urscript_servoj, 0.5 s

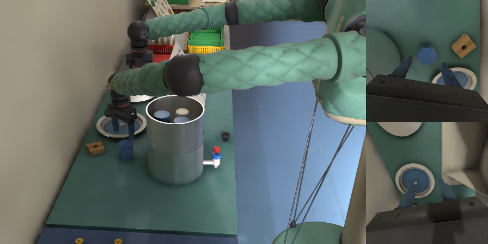R joints 64 45 -68 93 -108 93 129, 842 -288 200, 0 0 -100, -100 -8 0, 57. L joints 89 17 -116 77 95 -64 -66, 870 -3 108, -1 0 -100, 81 -58 0, 73. Torso joints 732. Base. Camera 551 1468 1058, 5 -85 -52, -100 -6 0
servoj([1.1222, 0.7892, -1.1885, 1.6151, -1.8886, 1.6238, 2.2482]) # right
rq_move(124) # right
servoj([1.5602, 0.2976, -2.0265, 1.3518, 1.6651, -1.1149, -1.1566]) # left
rq_move(86) # left
set_torso([0.732])
set_base([0.000, 0.000, 0.0000])

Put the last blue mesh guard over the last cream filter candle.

servoj([1.5306, 0.2887, -2.0365, 1.3305, 1.6439, -1.0869, -1.1526]) # left
set_base([0.000, 0.000, -0.0006])
